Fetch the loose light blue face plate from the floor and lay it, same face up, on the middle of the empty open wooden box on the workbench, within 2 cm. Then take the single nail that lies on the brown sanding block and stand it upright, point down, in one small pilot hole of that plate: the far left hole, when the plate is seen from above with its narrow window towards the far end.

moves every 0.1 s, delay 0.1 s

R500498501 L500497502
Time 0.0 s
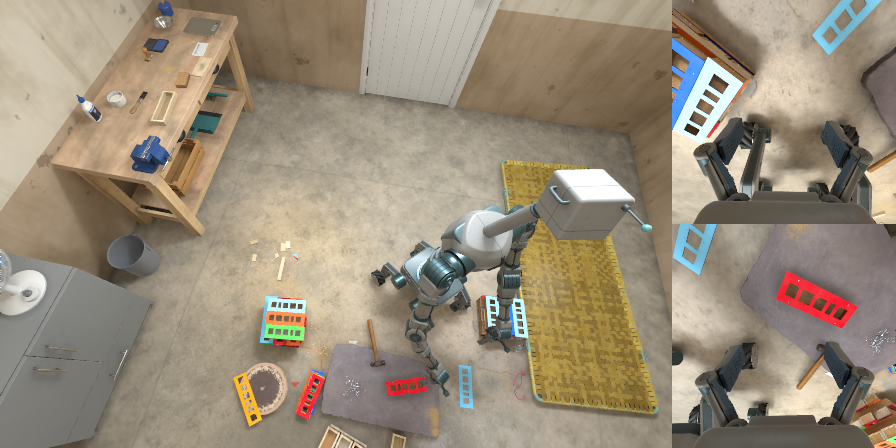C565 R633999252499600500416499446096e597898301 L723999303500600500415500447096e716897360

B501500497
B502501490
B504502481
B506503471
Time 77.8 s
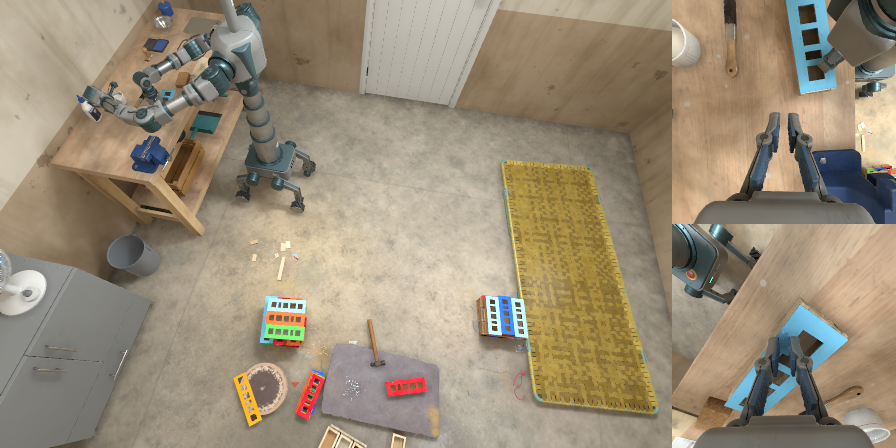C565 R258859590500600501415501447005e314804648 L229835567512590542596500472010e296786510

hold
hold
R502500501
R502503501
R502505501
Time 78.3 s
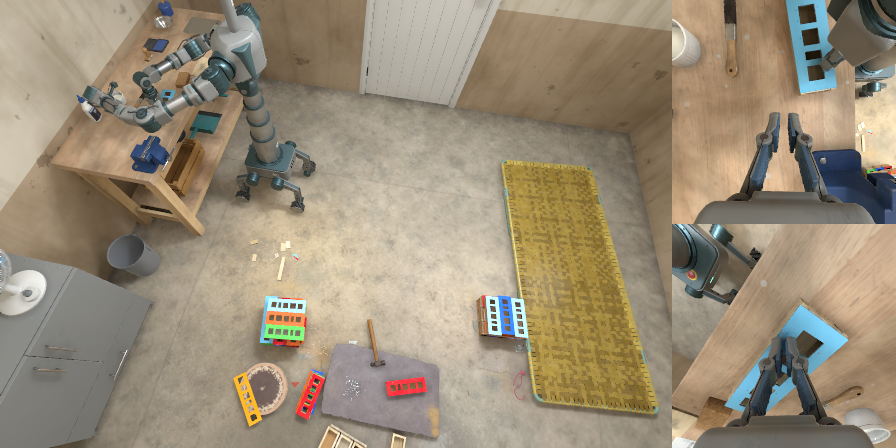C565 R258859590500600501415501447004e314804647 L229835567512590542596500472010e296786510

R502508501
R502511502
hold
R501511502
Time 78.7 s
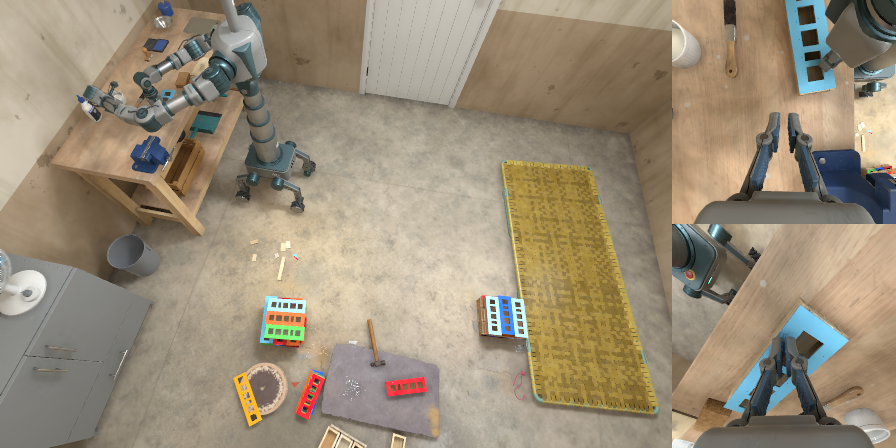C565 R258859590499600501415500447003e314804647 L230834567512590542596500472010e295786510

hold
hold
R502509502
R502507502
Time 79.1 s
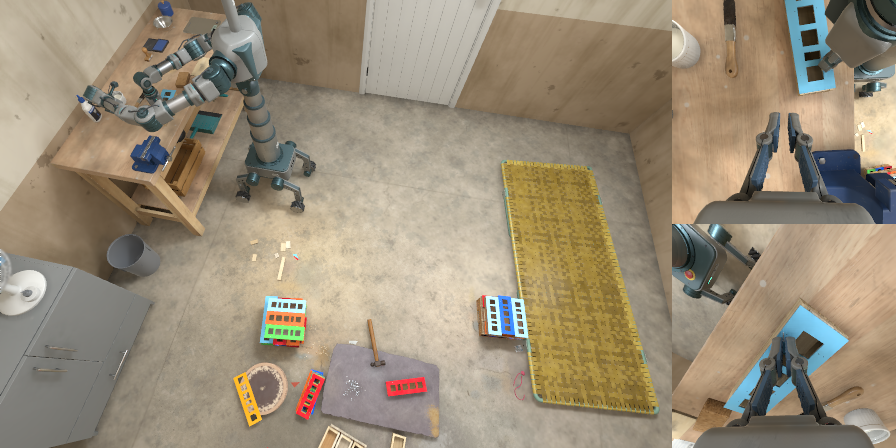C565 R258859590500600501415500447003e314804647 L230834567512590542596500472010e295786510

R502505502
R502504501
R502502501
R502501501
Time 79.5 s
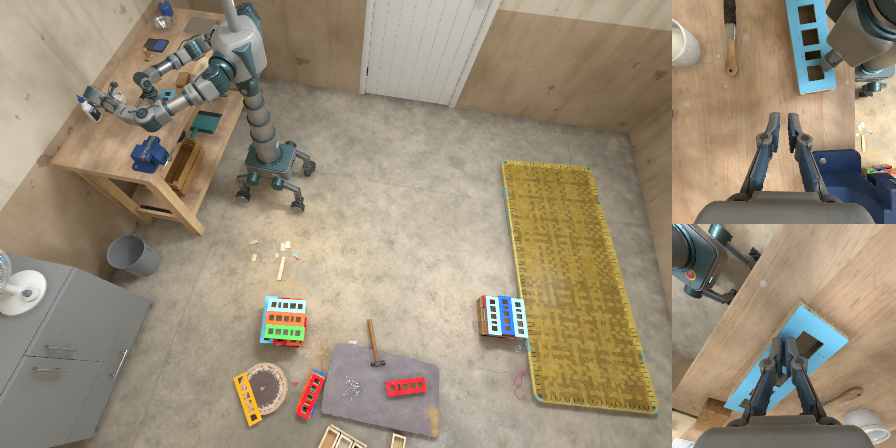C565 R258859590500600501415501447003e314804647 L230835567512590542596500472010e295786510

hold
R502500501
hold
hold
hold
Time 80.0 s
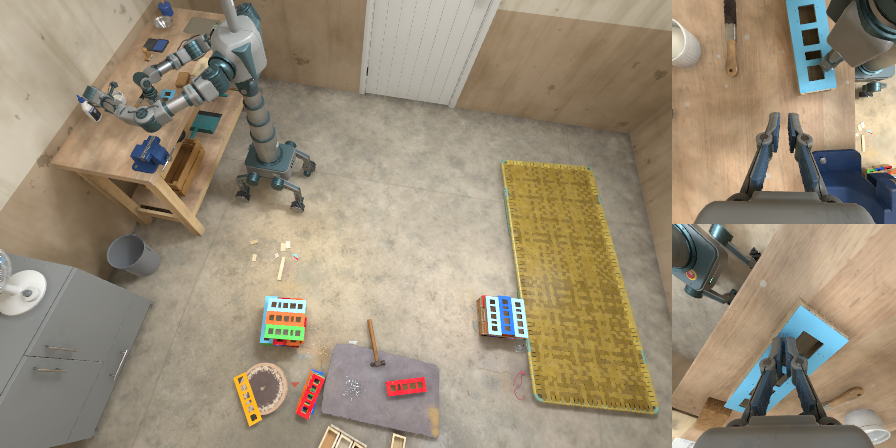C565 R258859590500600501415501447003e314804647 L229835567512590542596500472010e296786510

R502499502
hold
R502498501
hold
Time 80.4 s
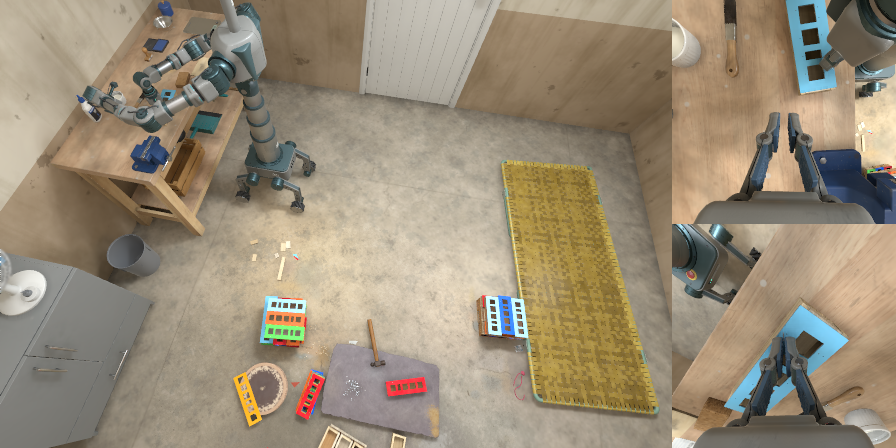C565 R258859590500600501415501447002e314804647 L229835567512590542596500472010e296786510

R502498501
R502497501
R502496501
R502495501
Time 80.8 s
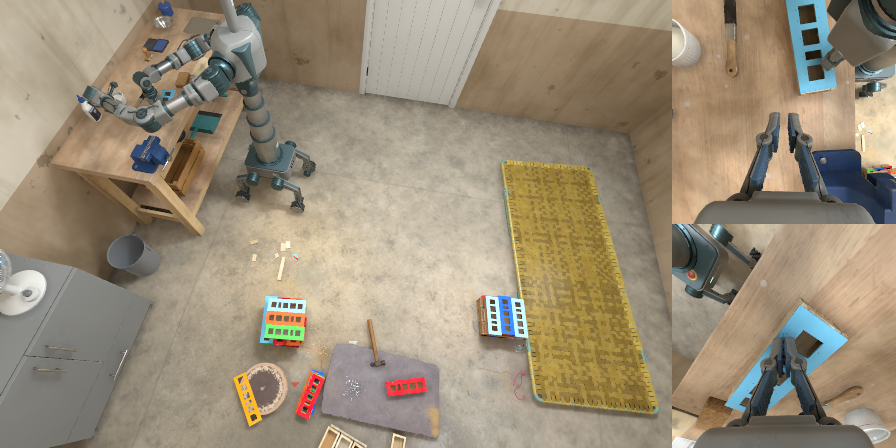C565 R258859590500600501415501447004e314804647 L229835567512590542596500472010e296786510

R502494501
R502493501
hold
R501497502
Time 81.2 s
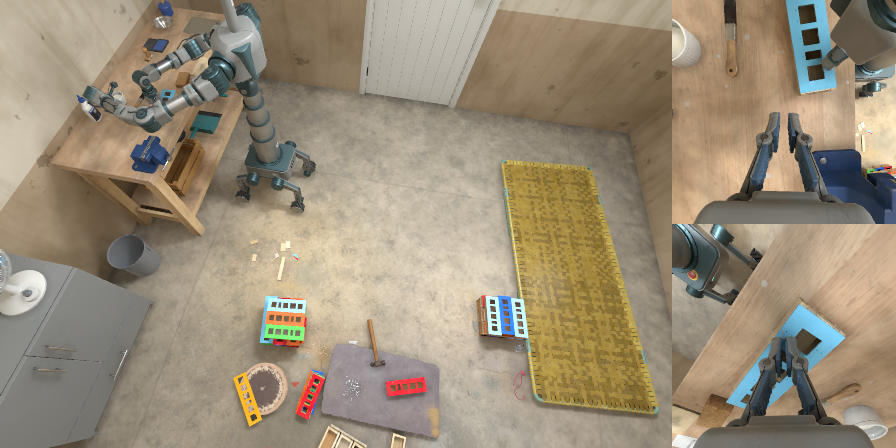C565 R258857590500600501415501447004e314803648 L229835567512590542596500472010e296786510

hold
R502499501
R503502501
R503505502
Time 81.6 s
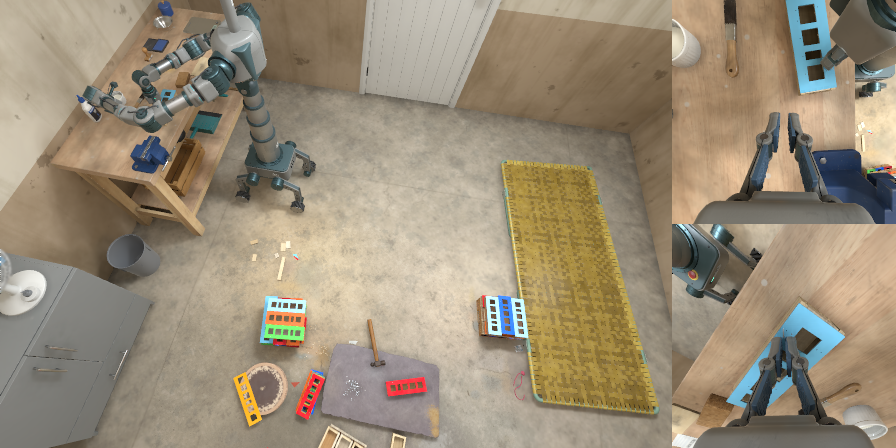C565 R258857590500600501415501447004e314804648 L229835567512590542596500472010e296786510

R502505502
R502504502
R502504501
R502505501
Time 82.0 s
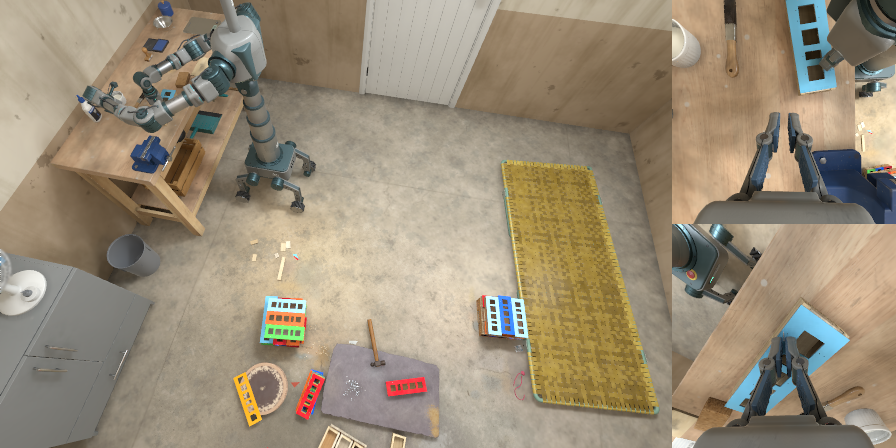C565 R259859590500600501415501447003e314804648 L230834567512590542596500472010e296786510

R502506501
hold
R502507501
hold
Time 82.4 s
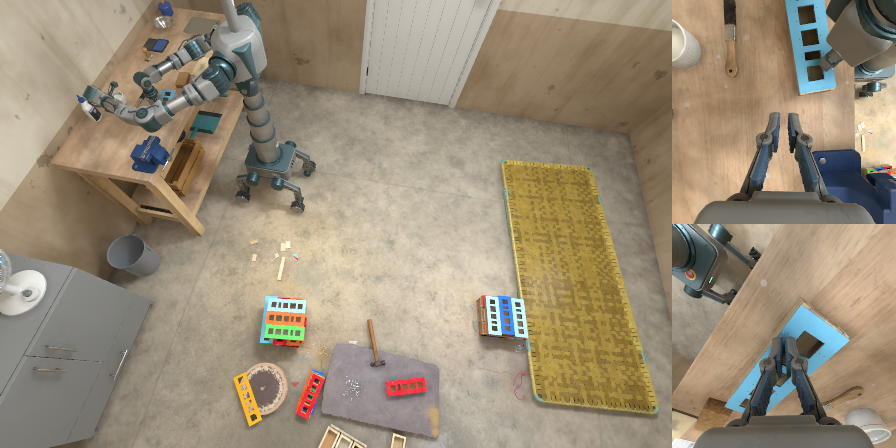C565 R259859590500600501415501447003e314804647 L230834567512590542596500472010e295786510

hold
hold
hold
hold
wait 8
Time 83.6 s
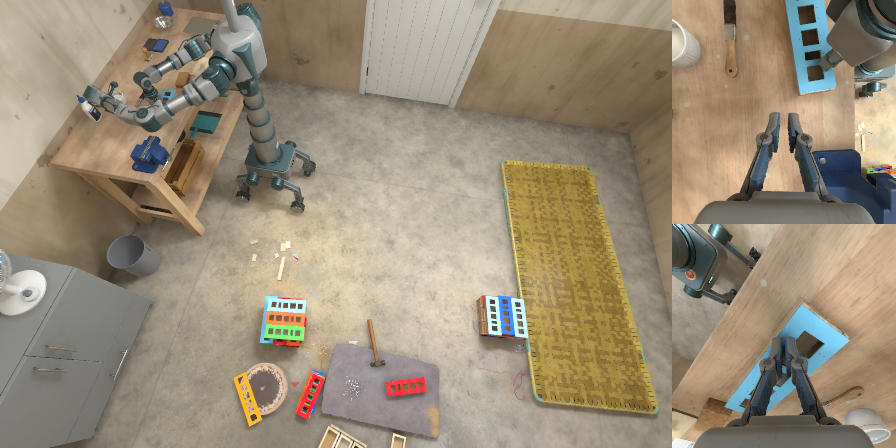C565 R259859590500600501415500447003e314804647 L230834567512590542596500472010e295786510

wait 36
R502508502
R502509502
hold
hold
R502507502
R502506502
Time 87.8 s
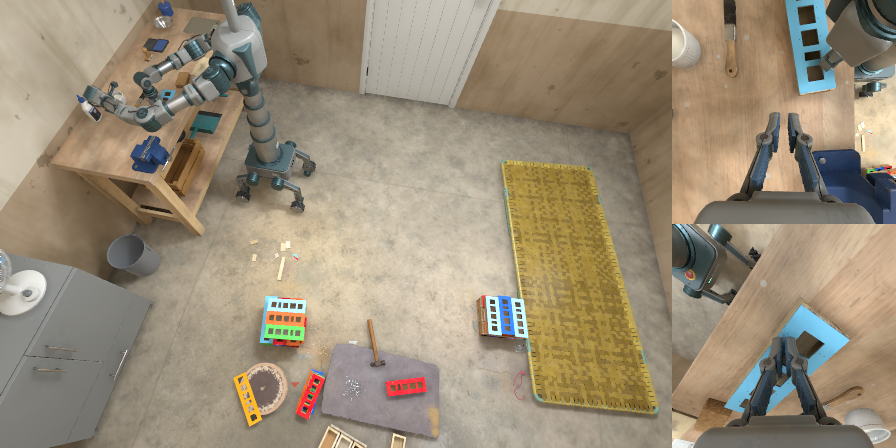C565 R259859590500600501415500447003e314804647 L230834567512590542596500472010e295786510

R502504502
R502503502
R502502502
R503501501
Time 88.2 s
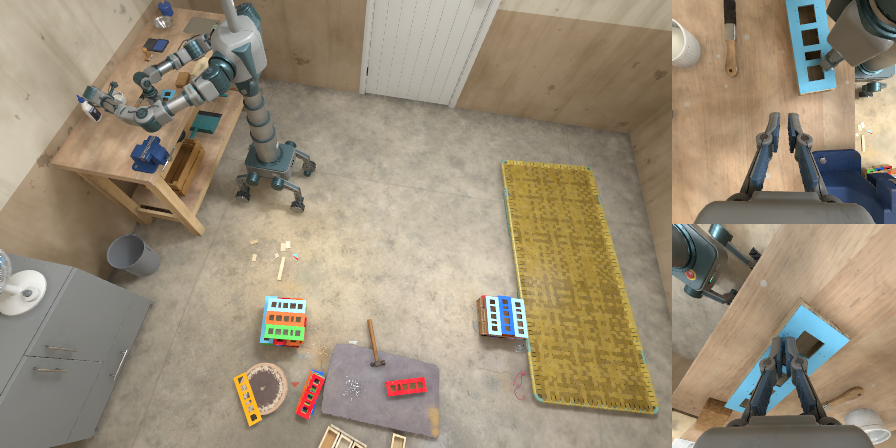C565 R258859590500600501415501447003e314804647 L230835567512590542596500472010e295786510

hold
hold
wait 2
R502500502
hold
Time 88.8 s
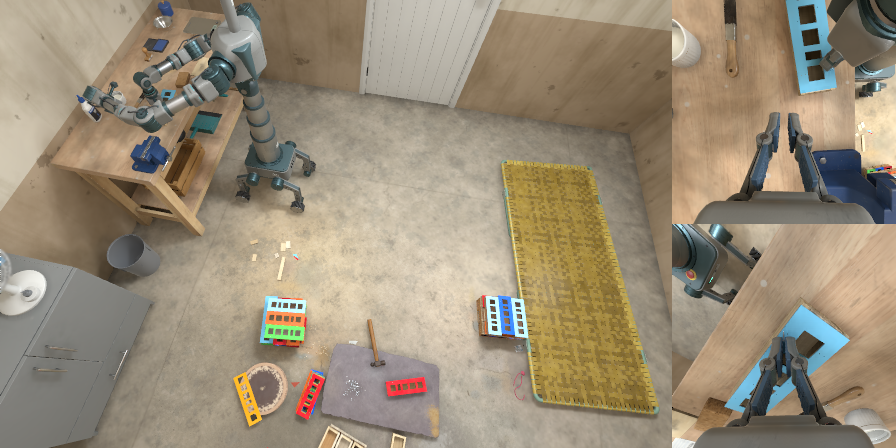C565 R259859590500600501415501447003e314804648 L229834567512590542596500472010e295786510

R502499501
hold
hold
hold
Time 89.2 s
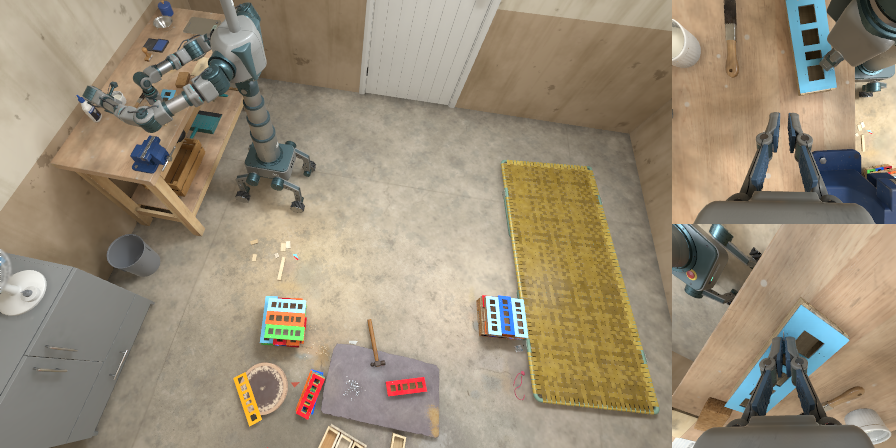C565 R259859590500600501415501447002e314804648 L229835567512590542596500472010e296786510

R502498501
hold
hold
R502498501
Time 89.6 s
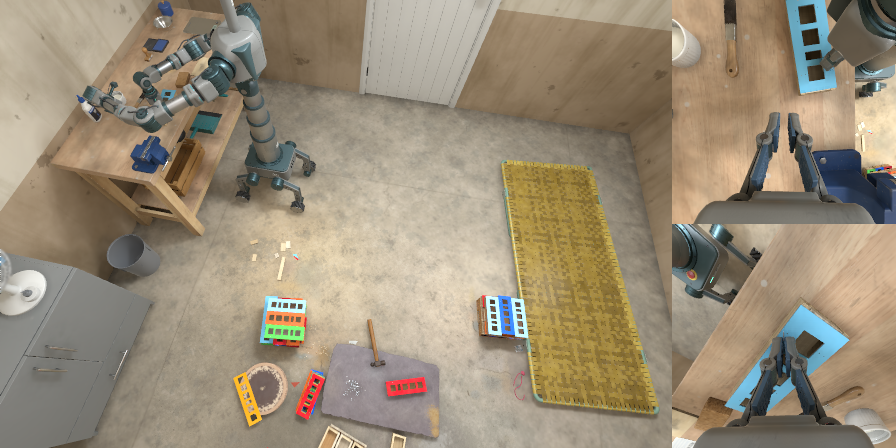C565 R259859590500600501415501447002e314804648 L229835567512590542596500472010e296786510

hold
R502497502
R502496502
R502496501500500501495
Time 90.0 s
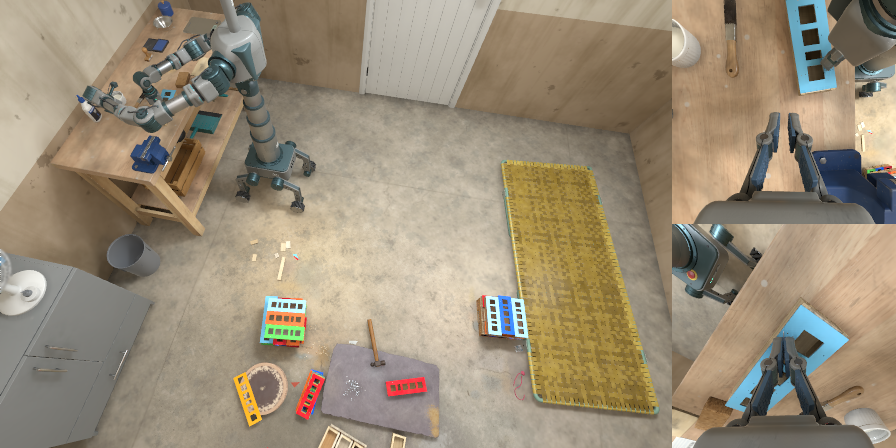C565 R259858590500600501415501447004e314804648 L229835567512590542596500472010e296786510

R502495501
R502495501
hold
hold
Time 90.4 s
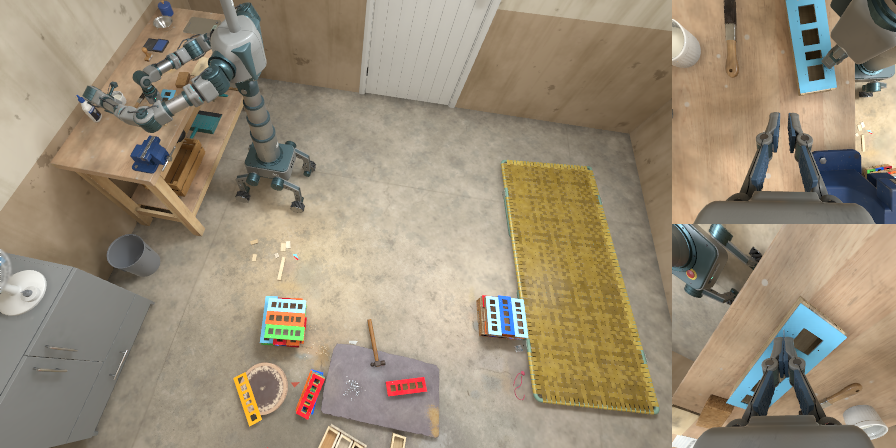C565 R259857590499600501415500447000e314804648 L229835567512590542596500472010e296786510

R502498501500500500520
hold
hold
hold
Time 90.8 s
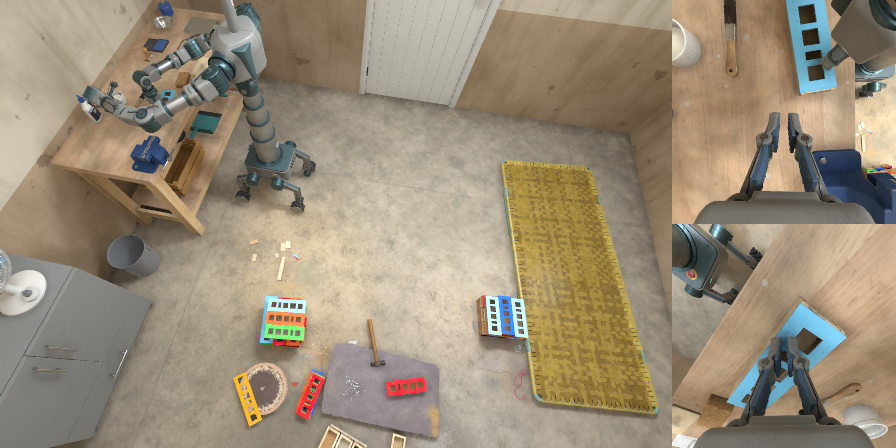C565 R259857590500600502415501447020e314804648 L229835567512590542596500472010e296786510

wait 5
R502498502
hold
hold
R502498501
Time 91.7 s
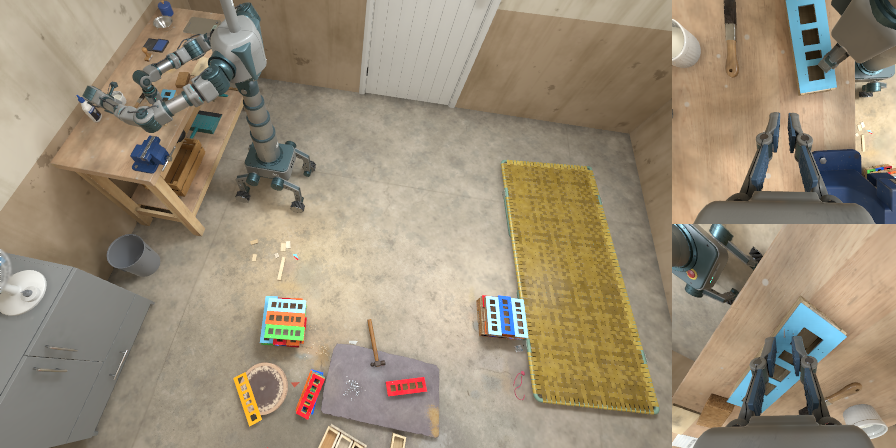C565 R259857590500600502415501447020e314804649 L229835567512590542596500472010e296786510

hold
R502498501500500500487
R502499501
R502500501
R502501501
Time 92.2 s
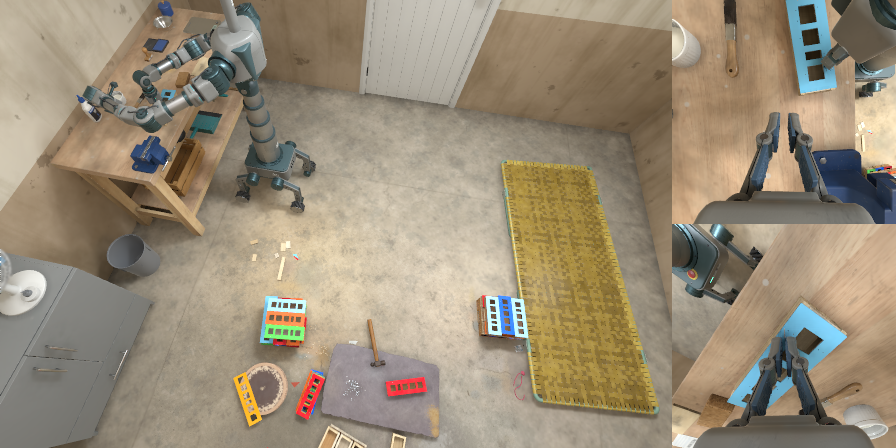C565 R259857590500600502415501447004e314804648 L229835567512590542596500472010e296786510

R502501501
hold
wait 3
R501499501
R501500501
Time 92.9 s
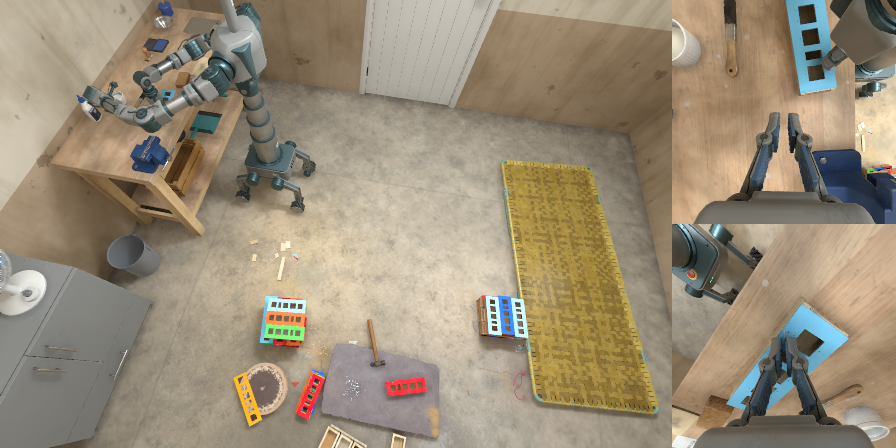C565 R259858590500600502415501447004e314804648 L229835567512590542596500472010e296786510

R502501501
R502503501
R502505501
R502507501
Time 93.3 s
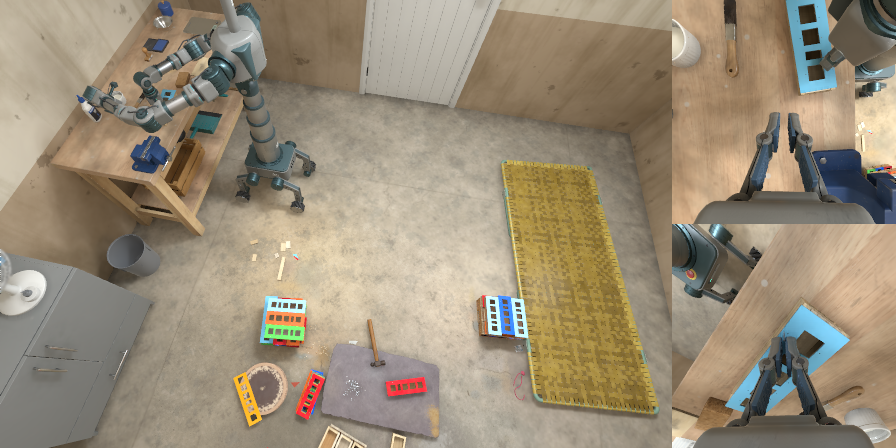C565 R259859590500600502415501447003e314805648 L229834567512590542596500472010e296786510

R502509501
R502510502
hold
hold
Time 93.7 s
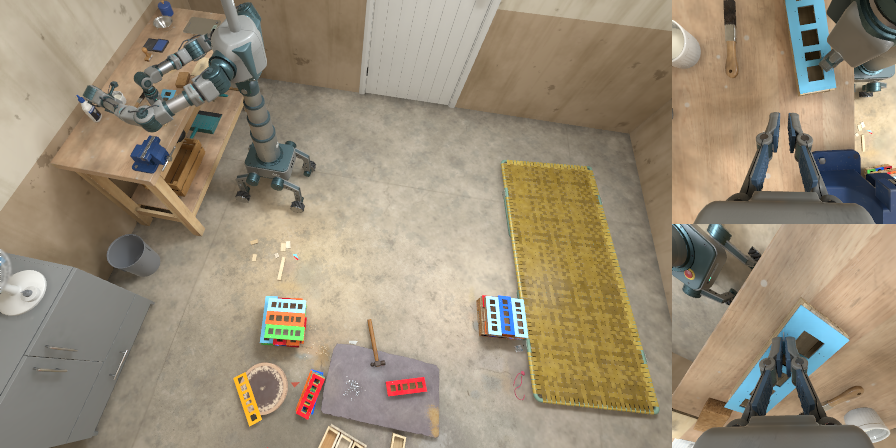C565 R259859590499600501415500447003e315805648 L230834567512590542596500472010e295786510

R502507502
R502505501
R502503501
R502501501
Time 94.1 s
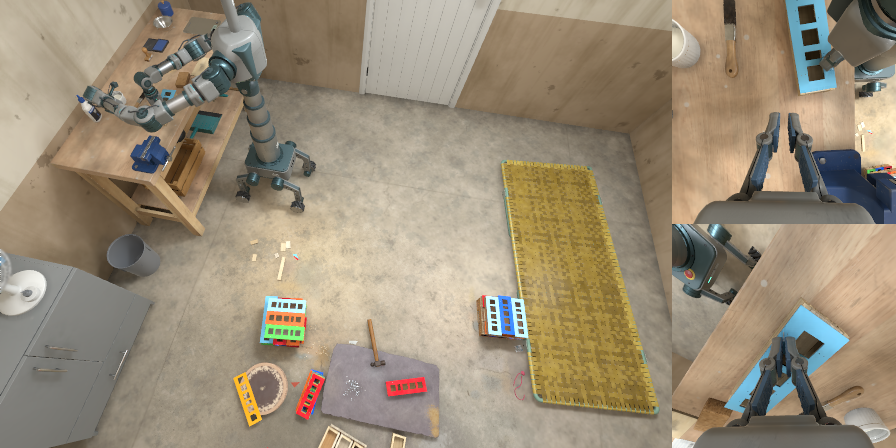C565 R259859590499600502415500447003e315805647 L230835567512590542596500472010e295786510

R502500501
R502499501
hold
R502498501
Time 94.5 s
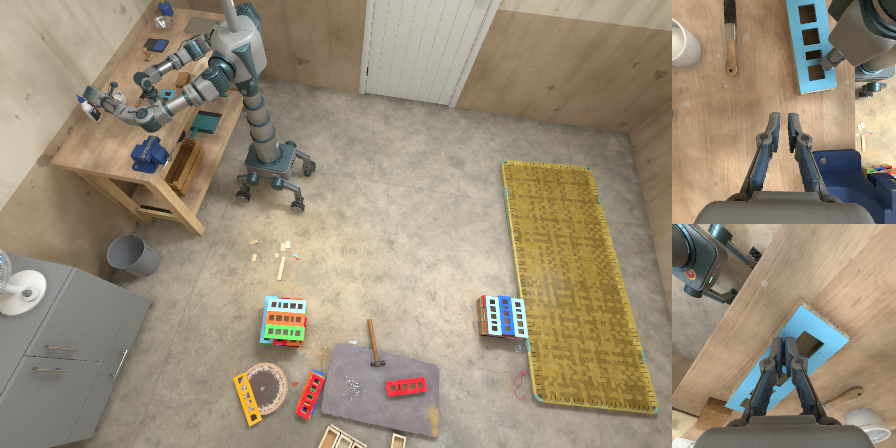C565 R259859590500600502415501447003e314805648 L229835567512590542596500472010e296786510

hold
hold
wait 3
R502497502
hold
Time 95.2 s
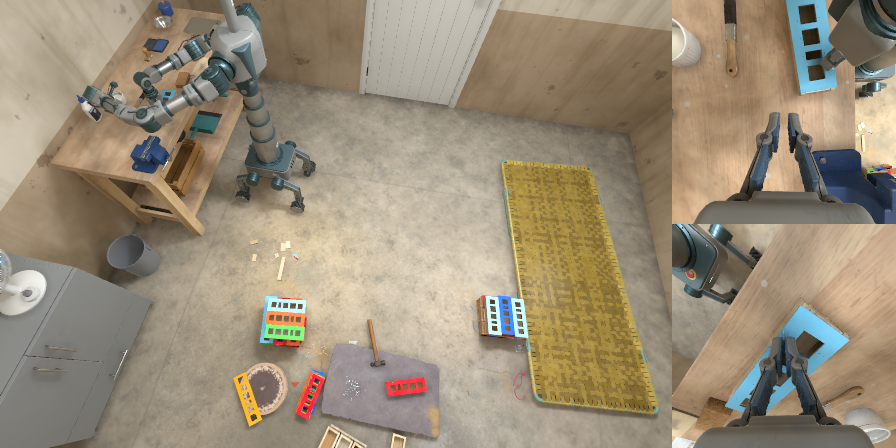C565 R259859590500600502415501447003e314805648 L229835567512590542596500472010e296786510

hold
R502497501
hold
R501496501
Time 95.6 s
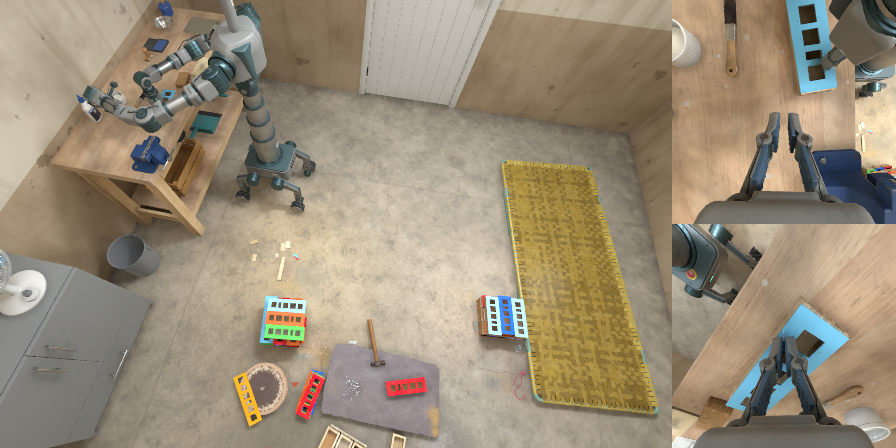C565 R259859590500600502415501447003e314805648 L229835567512590542596500472010e296786510

R501495501
R502494501
R503493501
R502493501
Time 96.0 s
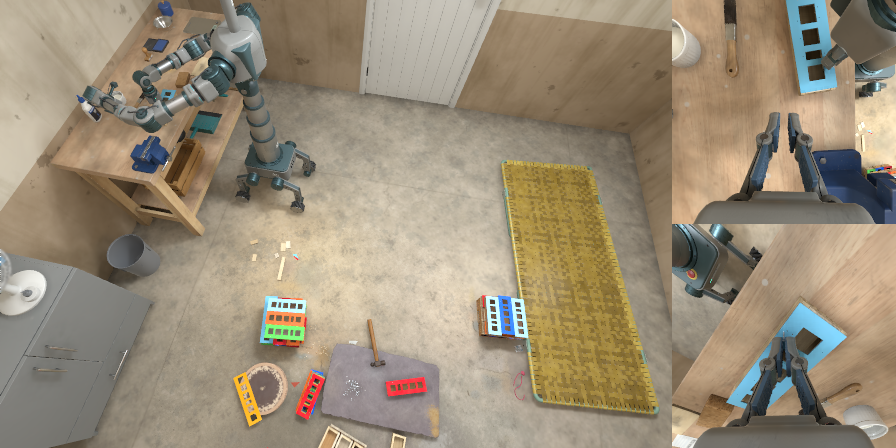C565 R259857590500600502415501447003e314804648 L229835567512590542596500472010e296786510

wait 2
R502498501
hold
R502497501
R502493501502498501500
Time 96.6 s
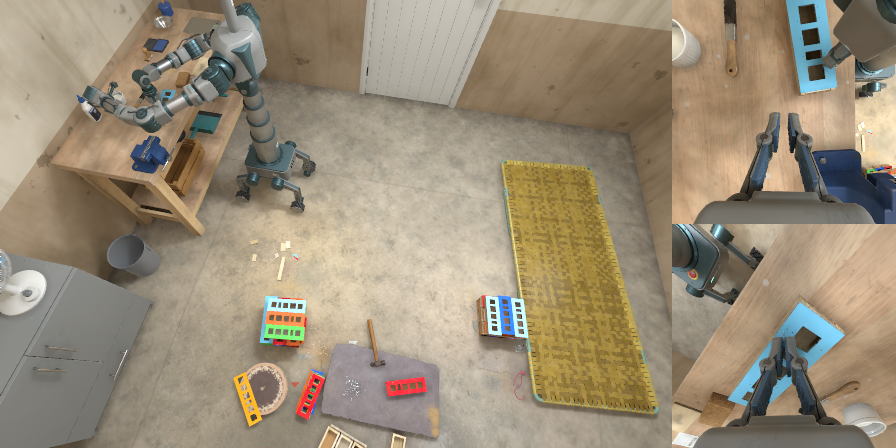C565 R259856590500600502415501447003e314804648 L229835567512590542596500472010e296786510

R502488502505494503500 L502498502500499500500
R502487502509488508500 L504501508503493499500
R503488502513482512500 L507505516506485499500
R505490503515480513500 L510508523509478499500
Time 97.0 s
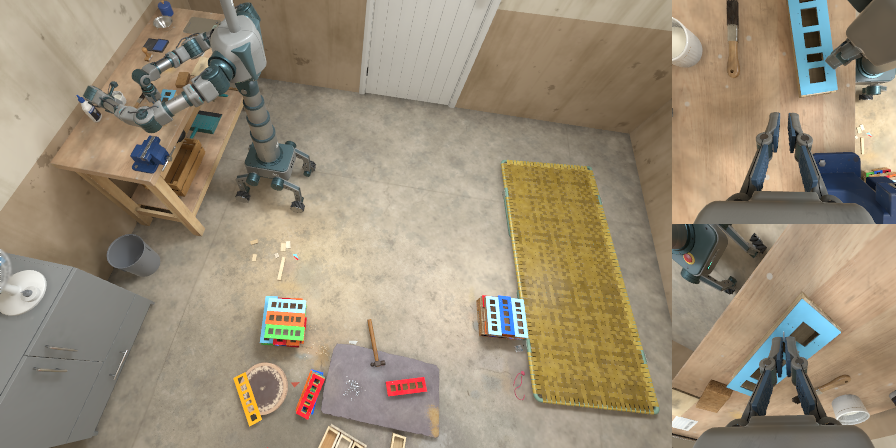C565 R259852590490599511423500436003e313801648 L230836570510589545598500479010e297788507

R507491503514480514500 L511510528511473500500
R508493503512480515500 L511511530512471501500
R509494503511480516500 L511511531512471502500
R509496503509481517500 L510513529512471504500e514509487
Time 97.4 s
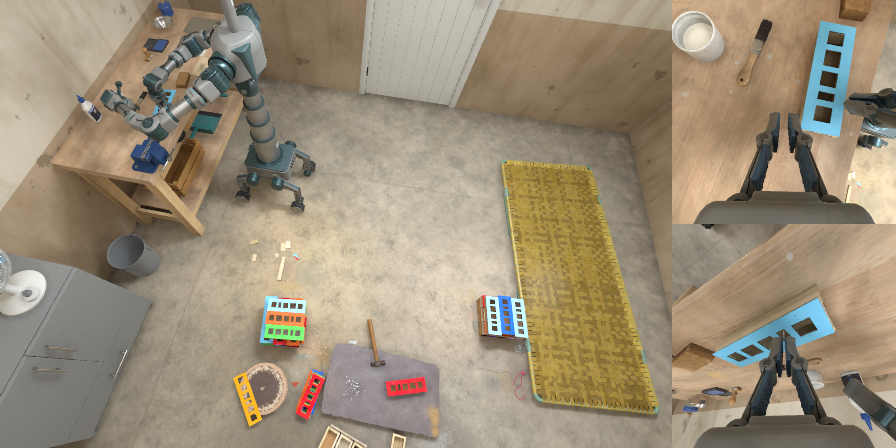C565 R261849591463590524447500415003e312801654 L234841582488580558598500519010e305794500

R509497503508481518500 L509516526511472505500
R509497502507480518500 L507517517509480504500
R509498501505480518500 L505518509506488502500
R509499501504481519500 L502516503
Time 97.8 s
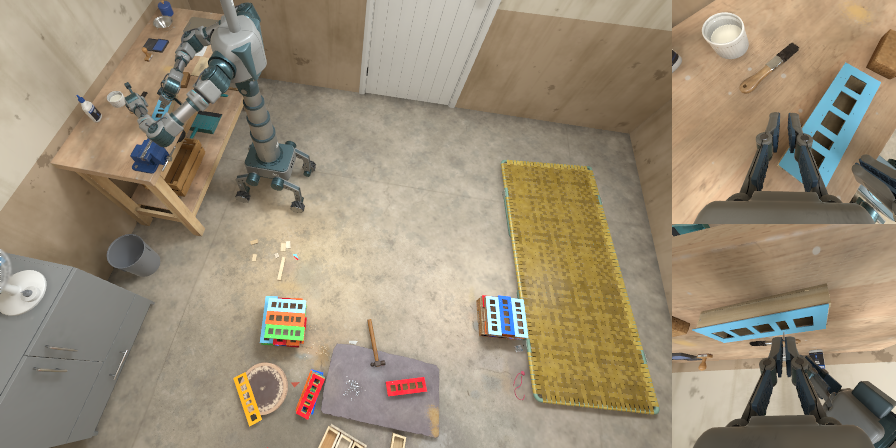C565 R265848592433572517475500403003e311801663 L237849591463571560585500552010e308799498

R509499501502481520500 L502511502501498501500
R508501499501480520500 L501505501
R506502498500480519500e499496516
R501503496498481519500e500497515
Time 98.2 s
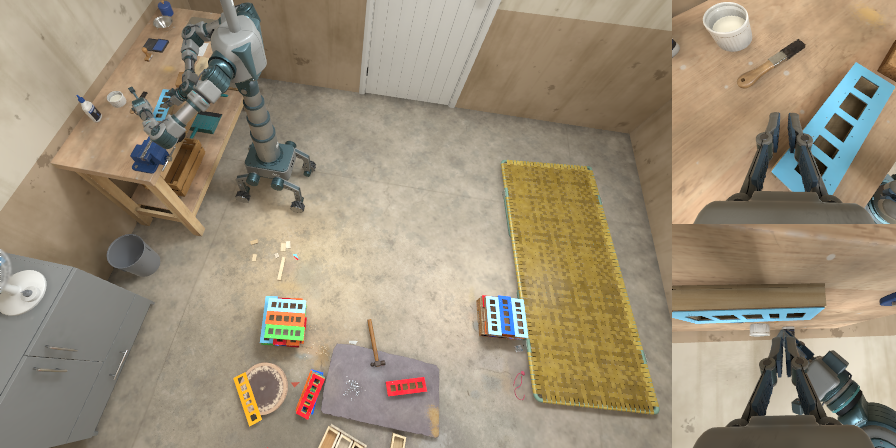C565 R268848591413548495506500400003e310799671 L237854591460569560583500555010e309800498

R497504495496481519500e502502515
R495504495494480519500e503504515
R495504496494481518500e503505513
R497501498496488511500
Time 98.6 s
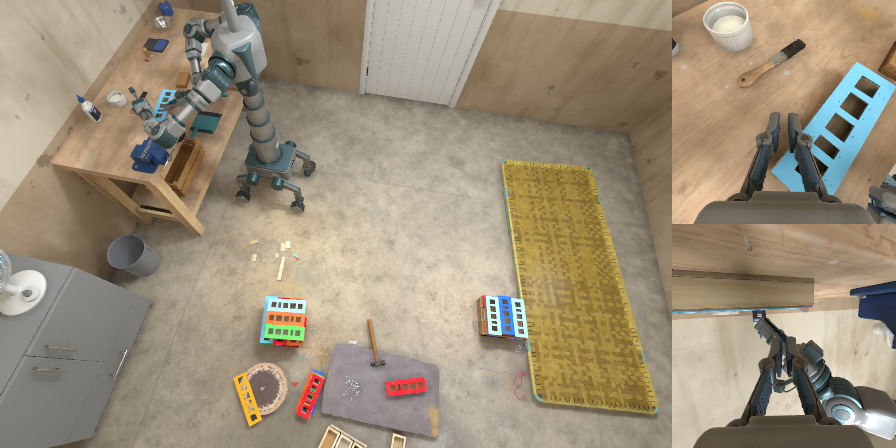C565 R267851589408520466535499406004e311801677 L237854591460569560583500555010e309800498

hold
hold
R501498500
hold
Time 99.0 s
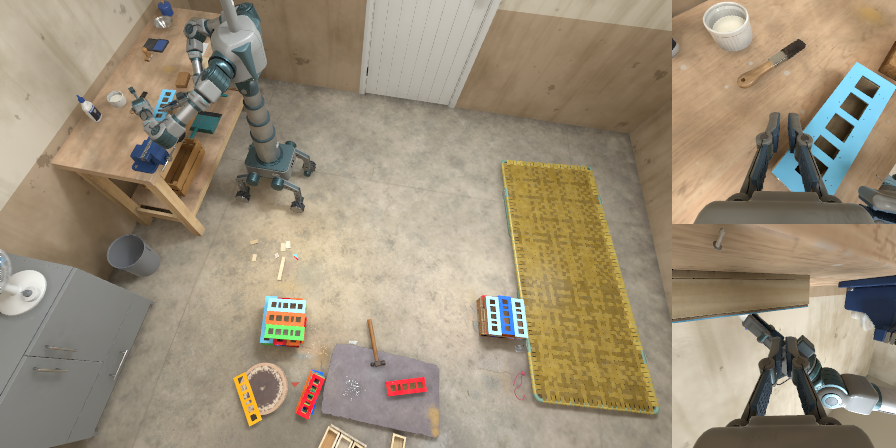C565 R266851588410514459542500409004e311801678 L237854591460569560583500555010e309800498

hold
hold
hold
R507499504502498497516
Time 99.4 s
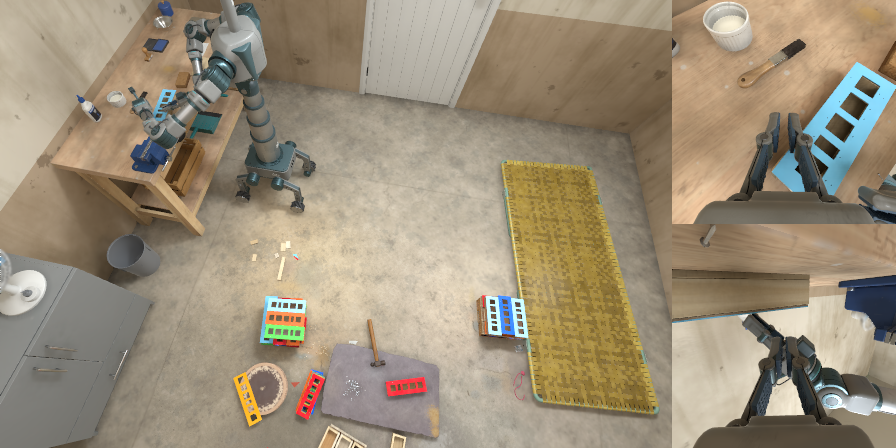C565 R266851588410514459541500409004e311801678 L237854591460569560583500555010e309800498

R512500507505496493500
R515500510507494489500
R518501511508493486500
R520502512509492486500
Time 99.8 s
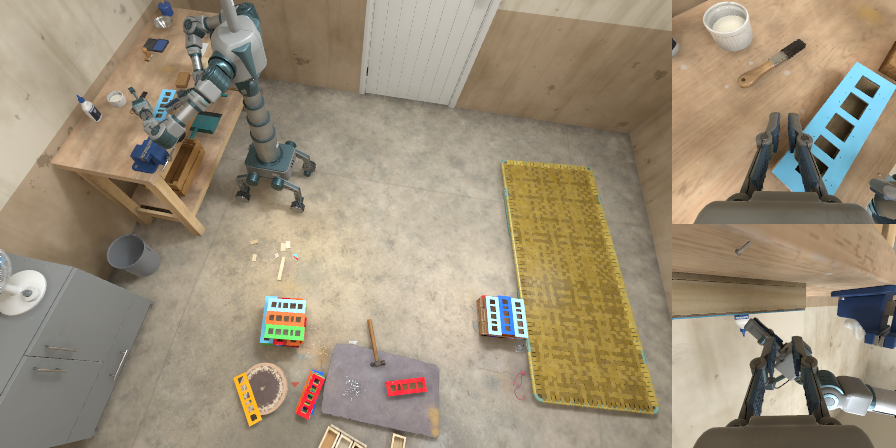C565 R271852591416529455547501412020e310793685 L237854591460569560583500555010e309800498

R520502512510492486500
R519503512510492485500
R519503511509492485500
R517503510508494487500
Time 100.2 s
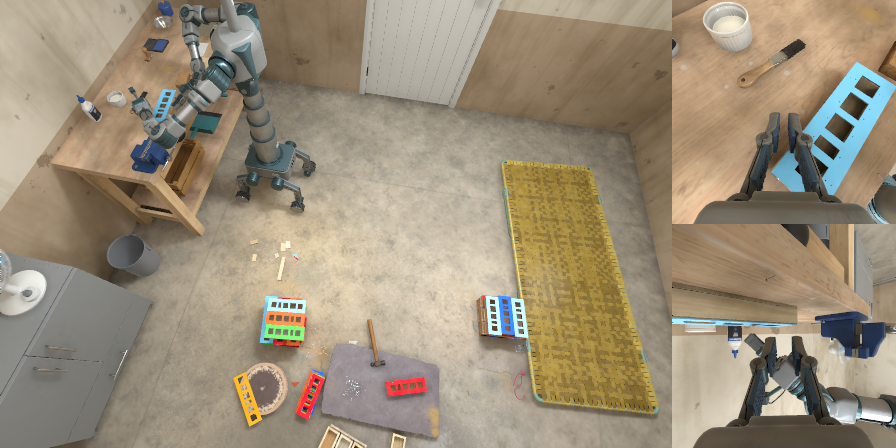C565 R279853596430552451558502419020e309780689 L237854591460569560583500555010e309800498

R514502508506495490500
R511501506505496493500
R507500505503497495500
R504499503502498497500
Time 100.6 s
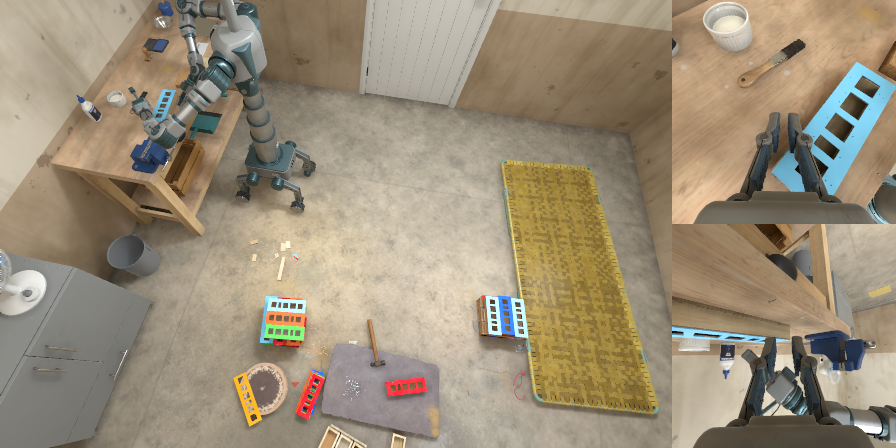C565 R284855599441565452564501423020e309772690 L237854591460569560583500555010e309800498

hold
R502499500
hold
R501500502
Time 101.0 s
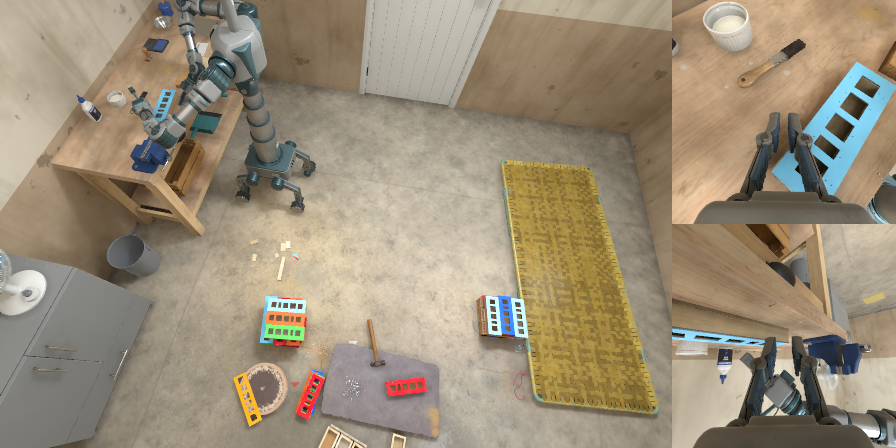C565 R285855600443567452565500424020e308771689 L237854591460569560583500555010e309800498

R503506507
R506512513
R507515516
R506514515
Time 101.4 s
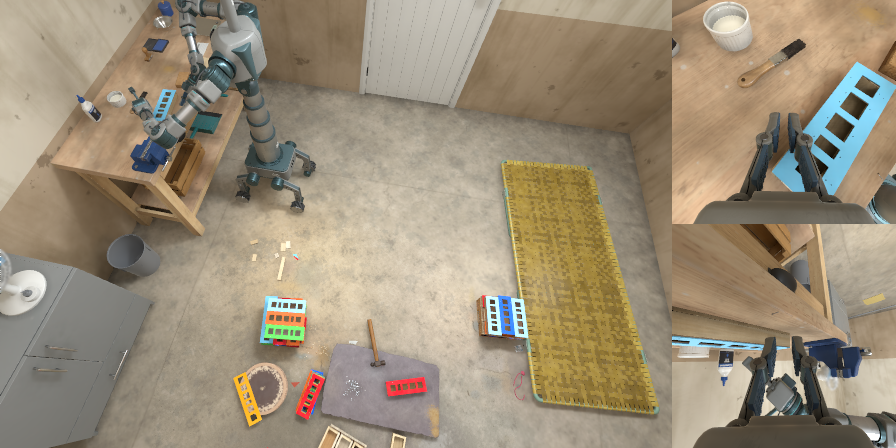C565 R286859603443567452565501424020e310775693 L237854591460569560583500555010e309800498

R504508509
R502502503
hold
hold
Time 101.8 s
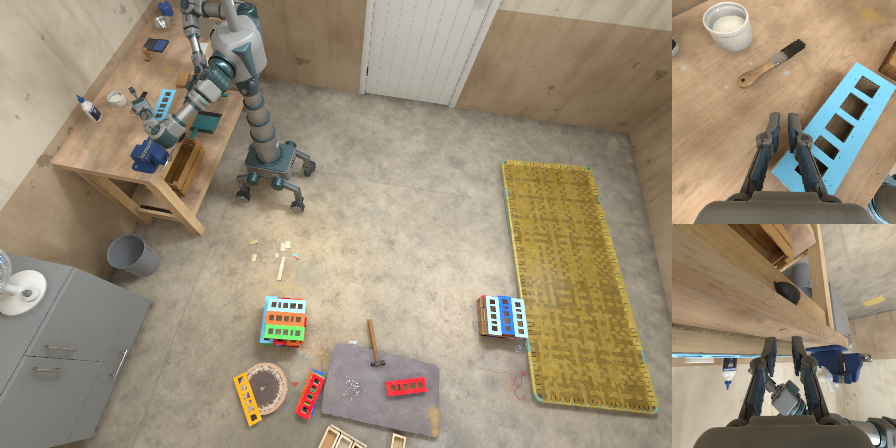C565 R287863606443567452565500424020e310778695 L237854591460569560583500555010e309800498

hold
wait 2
R500498500
hold
hold
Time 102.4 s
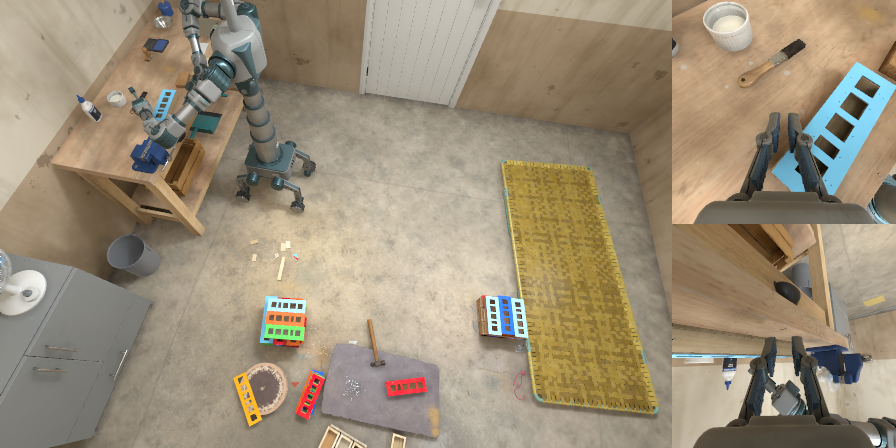C565 R287863606443567452565501424020e310778695 L237854591460569560583500555010e309800498

hold
R503498500503504495500
R505498498507508490500
R506498496510512486500
R507498496512514483500
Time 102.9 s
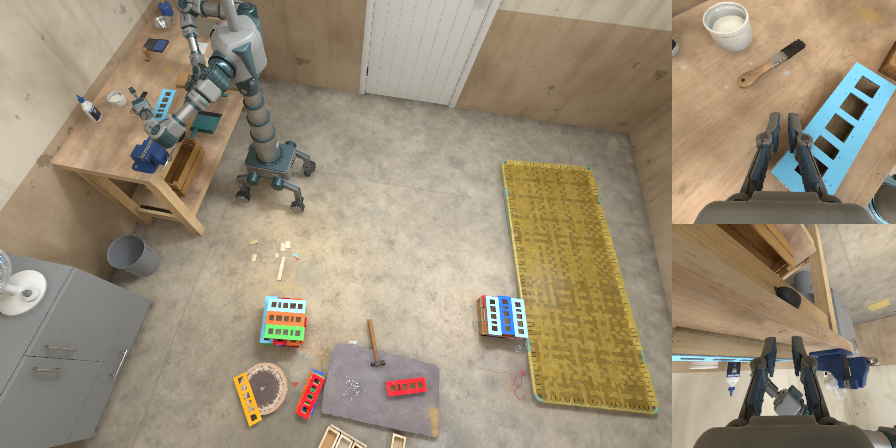C565 R288863606447576462558500419020e308770686 L237854591460569560583500555010e309800498

R508497496512514481500
R509497496511515480500
R509497496509515479500
R509498496508515479500
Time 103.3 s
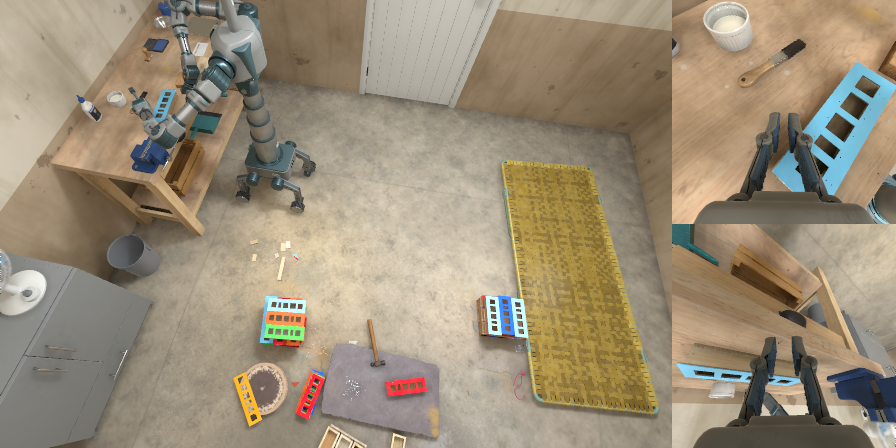C565 R291862603466593486538500408020e307759671 L237854591460569560583500555010e309800498

R509500495506515479500
R509501495505515478500
R509500495504515478500
R509499495503515478500
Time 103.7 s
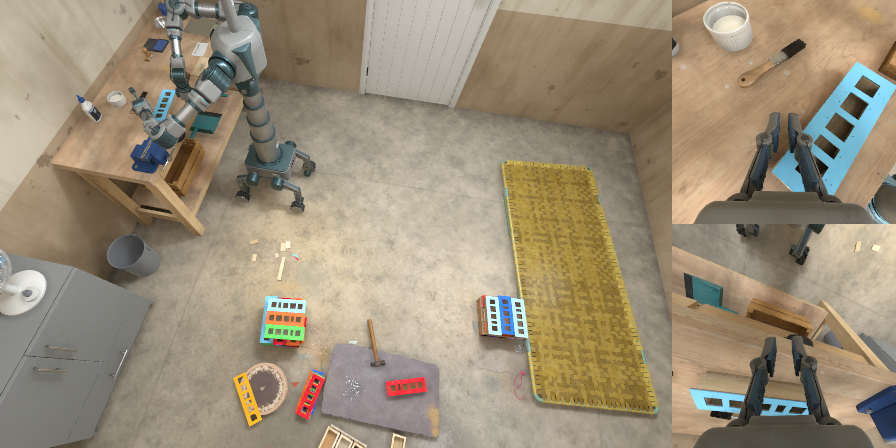C565 R294863601496600500516500401020e306764666 L237854591460569560583500555010e309800498

R510499494501514477500
R509499494500514477500e500528499
R508500495499515478500e500529497
R508501494498515479500e502530500
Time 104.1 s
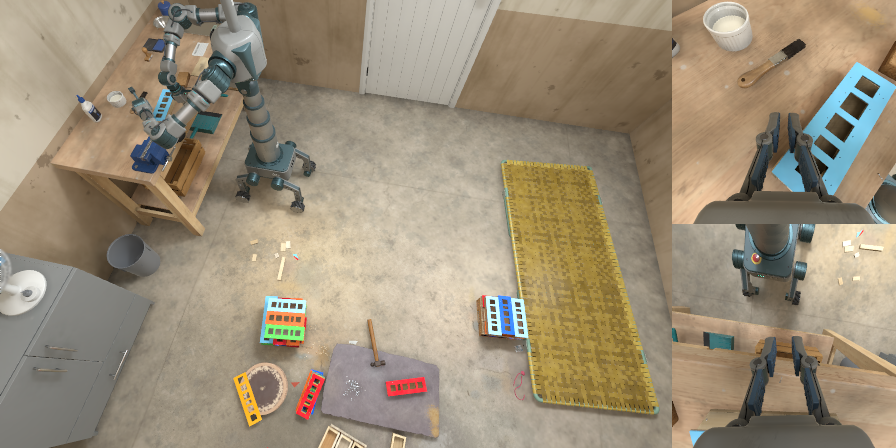C565 R298863598531595498494500400020e306776666 L237854591460569560583500555010e309800498

R508502495497513482500e502528500
R506501496497510486500e503522500
R506502496498506491500e502517496
R506502496498503495500e501510494
